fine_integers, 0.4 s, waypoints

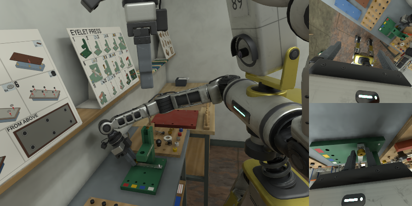R 480 -228 867, -50 5 -87, -10 -99 0, 29. L 377 147 1347, 0 0 -100, 0 -100 0, 110. Base. Camera 369 531 1429, -1 -94 -35, -100 4 -8
47979,-22827,86695,-30074,1590,8060,2872,37659,14692,134704,31414,12,10,11000,0,0,0

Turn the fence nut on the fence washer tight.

48526,-23463,86715,-30028,1749,8020,2797,37622,14715,134761,31411,12,17,11000,-5,10,8
